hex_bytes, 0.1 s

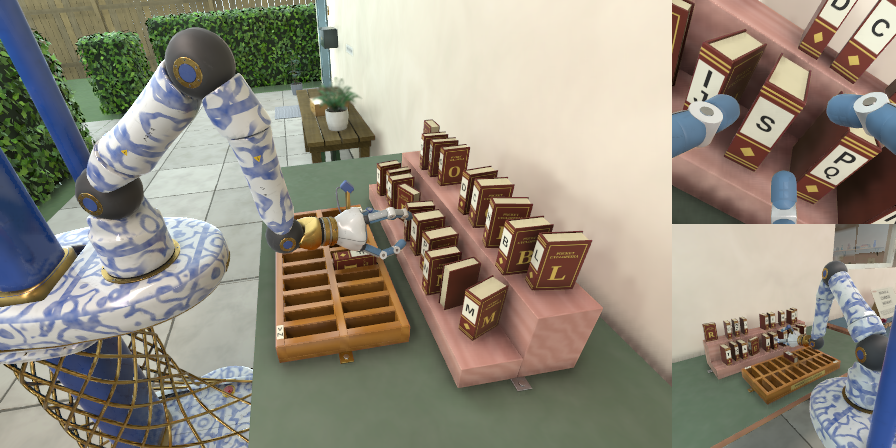R 109 432 644, 94 17 29, 29 2 -96, 61, tips 0 -39 146, 33 19 147, -33 19 147. Base. Camera 1430, -4 55 84, 100 7 0

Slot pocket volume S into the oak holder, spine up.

8008008007FC80A803916800800800800800800800800800800800800
